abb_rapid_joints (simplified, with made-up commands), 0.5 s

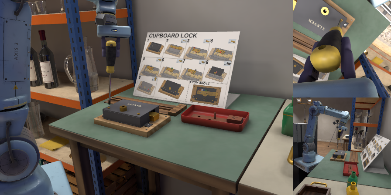R joints -3 6 29 96 -47 117 -83, 375 151 245, -19 -23 -95, -96 25 14, 31. Torso joints 385. Base. Camera 124 -684 375, 40 86 -32, 90 -44 -7
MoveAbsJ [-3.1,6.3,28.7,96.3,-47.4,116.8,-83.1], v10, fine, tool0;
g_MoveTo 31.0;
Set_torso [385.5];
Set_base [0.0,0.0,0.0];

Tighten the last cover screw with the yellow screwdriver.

MoveAbsJ [-3.3,5.8,29.1,97.7,-46.4,114.6,-84.3], v20, fine, tool0;
g_MoveTo 0.5;
